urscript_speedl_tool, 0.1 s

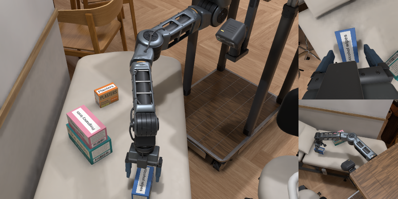R -11 915 598, -3 99 -16, -99 -1 16, 92. Camera 1004, 1 68 73, 100 -1 0

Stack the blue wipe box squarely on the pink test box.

speedl(in_tool([-0.011, -0.003, 0.147, 0.00, 0.00, 0.00]), a=5)
rq_move(14)
